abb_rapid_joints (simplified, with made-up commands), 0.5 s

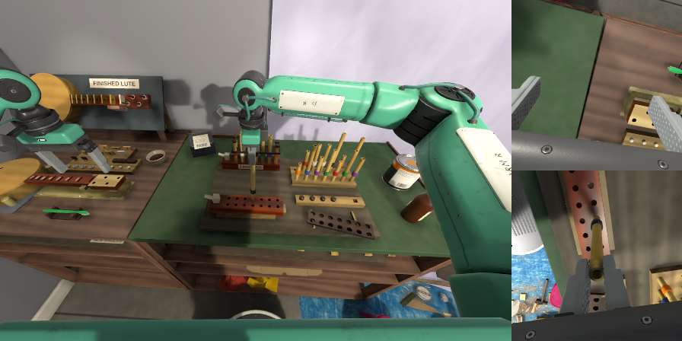R joints 101 17 -91 95 -79 92 -10, 555 11 1168, 0 0 -100, 100 -4 0, 14. L joints 102 79 -85 110 98 -105 32, 481 468 1200, 0 0 -100, 0 100 0, 110. Torso joints 728. Base. Camera 137 2 1523, 72 0 -70, -1 -100 0
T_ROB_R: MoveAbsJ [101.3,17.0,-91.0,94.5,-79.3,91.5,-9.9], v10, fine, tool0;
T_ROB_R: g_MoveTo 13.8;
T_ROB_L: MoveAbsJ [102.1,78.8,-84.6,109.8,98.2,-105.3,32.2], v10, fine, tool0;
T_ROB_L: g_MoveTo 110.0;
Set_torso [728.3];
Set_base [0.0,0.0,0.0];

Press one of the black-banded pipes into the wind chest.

T_ROB_R: MoveAbsJ [99.2,16.9,-92.3,94.4,-81.3,89.8,-10.1], v30, fine, tool0;
T_ROB_R: g_MoveTo 0.0;
T_ROB_L: MoveAbsJ [101.9,78.4,-84.8,109.2,98.1,-105.2,32.0], v10, fine, tool0;
